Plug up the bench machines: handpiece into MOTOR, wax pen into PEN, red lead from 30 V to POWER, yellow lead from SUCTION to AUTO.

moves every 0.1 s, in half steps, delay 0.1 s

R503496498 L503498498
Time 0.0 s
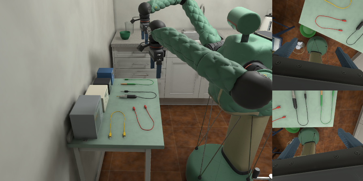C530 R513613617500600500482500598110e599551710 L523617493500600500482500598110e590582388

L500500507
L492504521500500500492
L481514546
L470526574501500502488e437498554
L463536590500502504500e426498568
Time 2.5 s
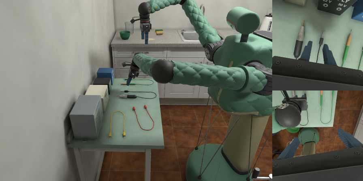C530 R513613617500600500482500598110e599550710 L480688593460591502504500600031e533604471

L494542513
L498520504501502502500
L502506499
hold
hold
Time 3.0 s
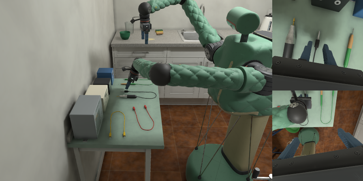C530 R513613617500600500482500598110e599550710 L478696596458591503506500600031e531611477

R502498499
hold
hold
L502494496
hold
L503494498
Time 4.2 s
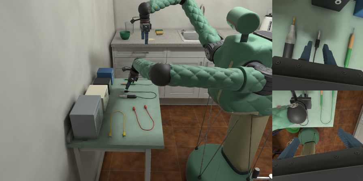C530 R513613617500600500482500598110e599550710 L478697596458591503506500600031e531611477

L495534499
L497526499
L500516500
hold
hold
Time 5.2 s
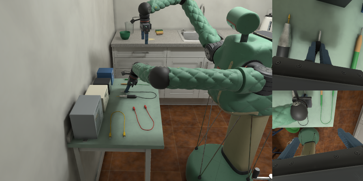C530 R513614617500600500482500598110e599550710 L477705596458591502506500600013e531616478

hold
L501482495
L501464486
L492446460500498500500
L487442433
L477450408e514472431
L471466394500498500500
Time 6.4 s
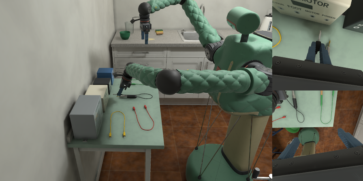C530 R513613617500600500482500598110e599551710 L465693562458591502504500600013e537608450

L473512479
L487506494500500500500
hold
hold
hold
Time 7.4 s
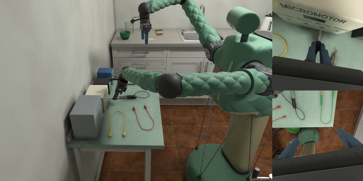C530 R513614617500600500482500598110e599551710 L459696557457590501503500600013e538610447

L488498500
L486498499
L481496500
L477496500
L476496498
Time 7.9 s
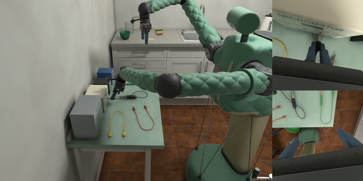C530 R513613617500600500482500598110e599551710 L454696557457590501503500600013e537611449

L476496498
L474496499
L471496499
L476498498
hold
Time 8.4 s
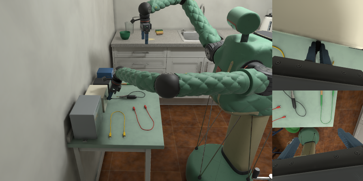C530 R513613617500600500482500598110e599550710 L449696557458591501503500600013e536613452

hold
hold
L496496498
L505498497
hold
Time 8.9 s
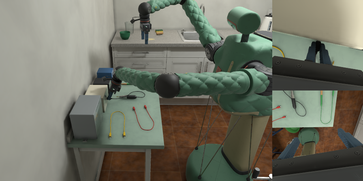C530 R513614617500600500482500598110e599550710 L449696557458591501503500600013e536613452

L506496499
L506496499
hold
L503496498
hold
hold
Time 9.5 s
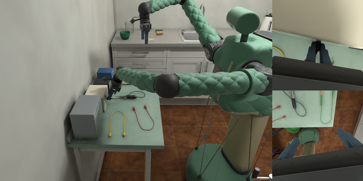C530 R513613617500600500482500598110e599551710 L449696557457590501503500600013e536613451

hold
L503496498500500500515
hold
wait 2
R503498498500500500497 L504494500
R494506506 L510486497
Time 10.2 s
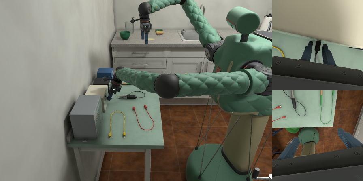C530 R513613617500600500482500598110e599550710 L449696557457590501503500600028e536613451

R483516515 L516472495
R466540530500502504480 L526446484
R450566542499504510460 L533422473
R444584546498506513475 L537410457
R445596548498508515475 L536408443
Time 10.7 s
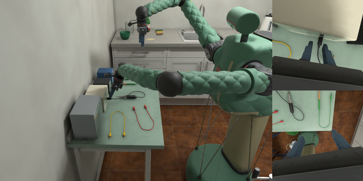C530 R506622623497600500483500599067e597555713 L453686554457590501503500600028e539606446

R447600544498510520500 L533414431
R449604543497512523488 L529416424
R450606542498512524500 L528420418
R452608541498510524500 L528426415e542470437
R456610539500510523500 L529432412e544474438
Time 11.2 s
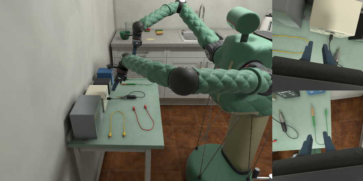C530 R491649635481598498492500600031e594569720 L461665537457590501503500600028e549595428

R459610536500512523500 L527436409e548480436
R461612533500510523500 L526446412
R464610529501510521500 L526454423
R472606526500508516500e454538493 L521470443
R479598520500506512500e453536491 L516480460
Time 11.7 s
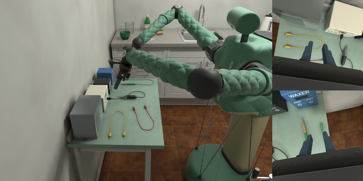C530 R480679644463593501502500600031e588581723 L468650515457590502503500600028e563589410

R488570512500502507500 L509492483
R496546505 L505494492
R500520500
hold
hold
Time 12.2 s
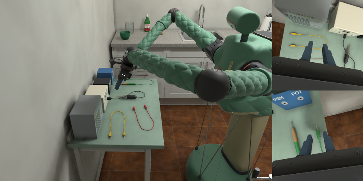C530 R476697648458591501504500600031e583587723 L470648510457590501503500600028e567588406

hold
hold
hold
hold
R504492500 L503498501
hold
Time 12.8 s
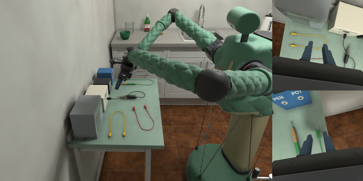C530 R476696647458591501504500600031e582587723 L470648510457590501503500600028e567588406

hold
hold
R500508500
R497522499
R497532499500498500500
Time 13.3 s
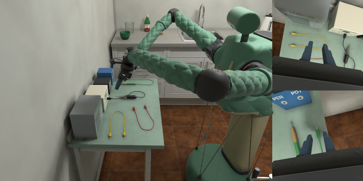C530 R476698648458591502504500600031e582587723 L470648510457590501503500600028e567588406

R496534498
R499526498
R500514500
R501504502
R503498501
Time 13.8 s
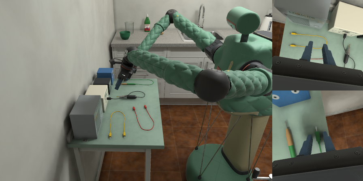C530 R475705648458591501503500600031e578589721 L470648510457590501503500600028e567588406

hold
R503496498500500500469
hold
hold
hold
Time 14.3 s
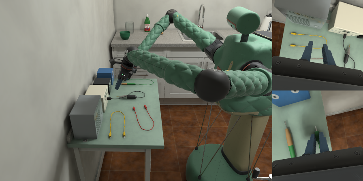C530 R475705647458591501503500600011e578589721 L470648510457590501503500600028e567588406

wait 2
R502482499
R499466494
R489446478
R478436460501500502500e467462464
R462446441e440458443
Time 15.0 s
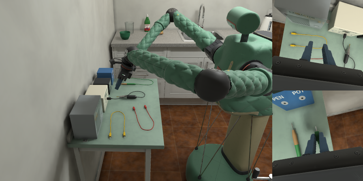C530 R473698645458591501503500600011e578586720 L470648510457590501503500600028e567588406

R449468431e419462428
R444494438
R444510454 L502498499
R460514477
R476510491
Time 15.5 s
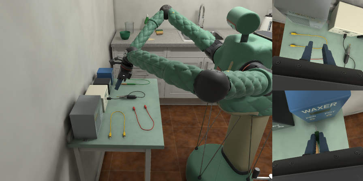C530 R460695631458591501503500600011e563577705 L469648510457590501503500600028e567588406

R492504498
hold
hold
hold
R495496499
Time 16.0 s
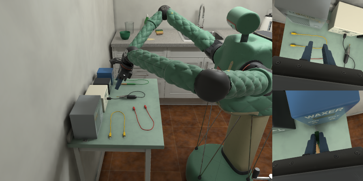C530 R457696630457590501503500600011e560578703 L470648510457590501503500600028e567588406

R490496499501500502500
R486496499
R484496500
R481496500
R483496499
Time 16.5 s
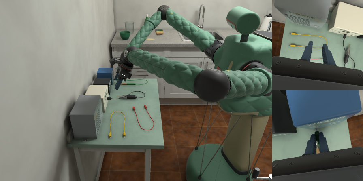C530 R454696630457590501503500600011e558577701 L470648510457590501503500600028e567588406

R478496499
R477496500
R479496501
hold
hold
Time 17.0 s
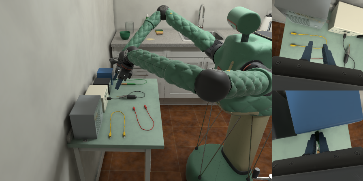C530 R451696630458591502503500600011e556577699 L470648510457590501503500600028e567588406

R497496499
R504496500
R506496499
hold
hold
hold
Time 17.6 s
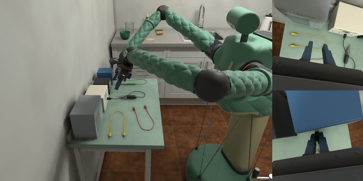C530 R451696630457590502503500600011e557577699 L469648510457590501503500600028e567588406

R505496497498500501517
hold
hold
hold
R504494500 L504498500
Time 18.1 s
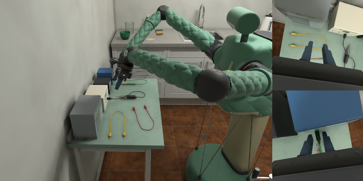C530 R452696630457590501503500600028e557577700 L470648510457590501503500600028e567588406

R510482501 L516498507500496500500
R518464503e508498505 L533500515500488500500
R530434510e529490520 L546506521500464500500
R540412523e546486530 L553512522500436500500
R543400537e562486540 L549516519500418500500
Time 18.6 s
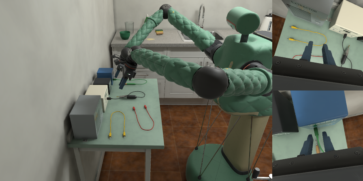C530 R456687632456590501503500600028e563576704 L476649514458590494485500599028e566586408

R541400548e567496546 L545518517500410500500
R538402559e572504550 L539520511500406500500
R538408566e572514550 L536518509500406500500
R539412572e573526552 L536518509500408500500
R538418575e569536549 L536518509500408500500
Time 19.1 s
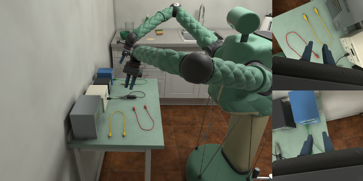C530 R466663647456590501503501600028e585576719 L487654518476590465418500557028e557580424

R539428572e562544544 L535518512501406502500e466512556
R535442565e551546537 L533518513501406502500e470516546
R527462549e531534524 L532518511500408500500e473520537
R519476531e514522512 L531520509502408499503e476524526
R512488512 L531518512500408500500e481524519
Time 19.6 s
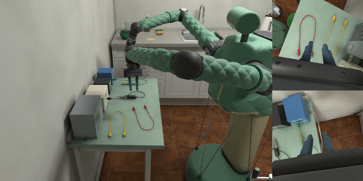C530 R474648663456590500503501600028e603589732 L495660521509590458403500477028e551582435

L532518514500406500500e485528509
R504496500 L531518516500406500500e491524501
L528518516501410502500e497522490
L526518517501408502500e501518483
L525520518500406500500e504518476
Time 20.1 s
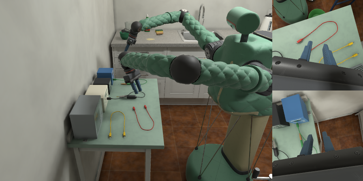C530 R474648664457590501503500600028e604591733 L502665525537591479451500413031e550585434

L524520516500406500500e510514470
L522518517501408502500e514512466
L521518515501410502500e519506463
L519520516502408499500e520502464
L519520516502408499500
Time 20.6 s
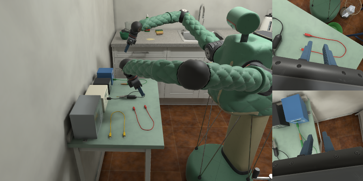C530 R474648664457590501503500600028e605591733 L507671530540591513533500405031e555586423

L517522516500406500500
L517522516501408502500
L515520514501408502500
L515524514500406500500e525440506
L514524512500408500500e521418531
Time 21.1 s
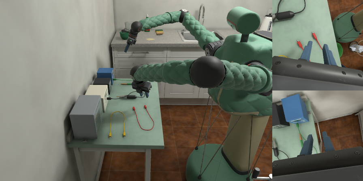C530 R474648664457590501503500600028e605591733 L511678535516591539592500461031e564580414

L513524511500418500500e514410557
L512524509500428500500
L510522505500450500500
L508520502501472502500
L506512499
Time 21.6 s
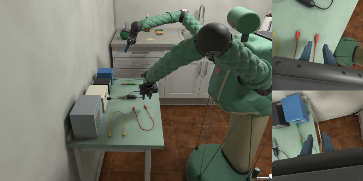C530 R475648664457590501503501600028e604591733 L514685537491591541598500521031e569556429

L502502496500498500500
hold
hold
hold
hold
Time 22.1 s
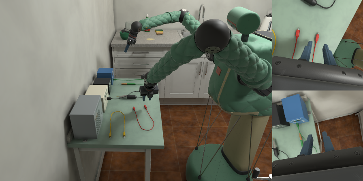C530 R474648664457590501503500600028e604591733 L514686537490591541597500523031e569553432

R504496500 L503498501
R504496500 L503496501
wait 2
L503498498
hold
L500504504
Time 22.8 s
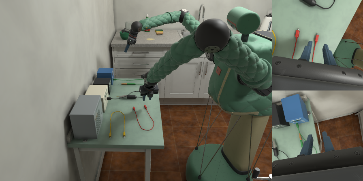C530 R475648664457590501503500600028e604591733 L514686537490591541597500523031e569553432

L497516514
L496536521500502500500
L495558522
L497568518
L498562513
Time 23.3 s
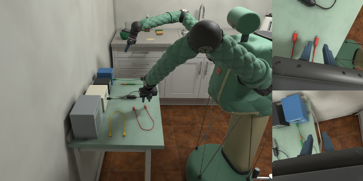C530 R475648664457590501503500600028e604591733 L513693541491591541597500522031e563556439

L501546509e464536529
L502530503
L503514501
hold
hold
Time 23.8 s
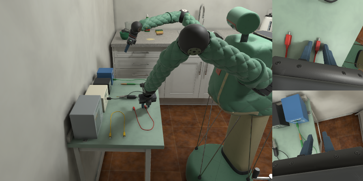C530 R475648664457590501503500600028e605591733 L512705544491591541597500522031e557560446

hold
L502498499500500500469
hold
hold
hold
hold
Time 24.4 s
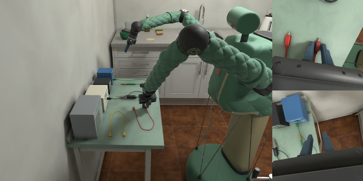C530 R475648664457590501503500600028e605591733 L512705544491591541597500522012e557560446

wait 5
L502498496
hold
hold
hold
L503480501
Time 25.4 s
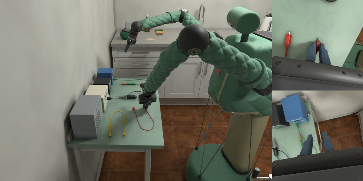C530 R475648664457590501503500600028e605591733 L512705543491591541597500522011e557560446

L500460504500504500500
L495436515500522500500
L488422526500544500500
L482428532500566500500
L481448535503580501500
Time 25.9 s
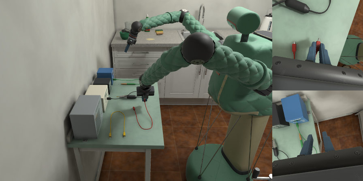C530 R475648664457590501503500600028e605591733 L510692548499591541600500501011e559565435

L481464537502588499500
L482472539502590499500
L483476538500592500500
L484482535500590500500
L482486532500590500500
